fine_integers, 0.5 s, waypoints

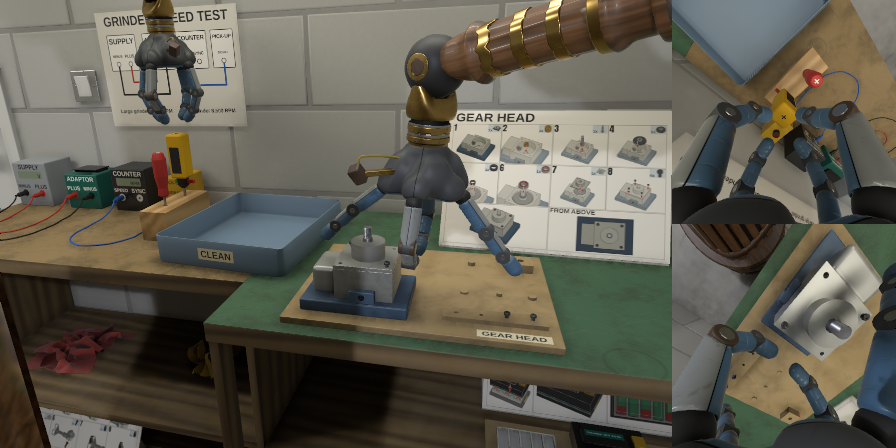R 542 -149 950, -1 8 -100, 100 7 0, 29, tips 0 -24 163, 146 0 157, 0 24 163, -143 0 160. L 776 514 1130, 0 0 -100, -99 -16 0, 52, tips 0 36 179, 36 0 179, 0 -35 178, -35 0 179. Base. Camera -123 -333 1251, 85 41 -33, 42 -91 -4
54182,-14860,94994,-20962,-22588,-821,2873,0,-2446,16266,14590,5,15744,-7,2387,16332,-14322,-10,16012,77589,51354,113049,-23946,20328,0,5178,0,3606,17885,3604,0,17896,10,-3532,17842,-3542,0,17875,0,0,0

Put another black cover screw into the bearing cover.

53841,-23304,99457,-24649,-19079,-285,2212,0,-2274,16254,14638,5,15789,-6,2112,16268,-14624,-11,15732,77564,51276,113110,-23939,20324,7,5214,0,3602,17888,3627,0,17929,10,-3617,17941,-3541,0,17933,-33,-35,1
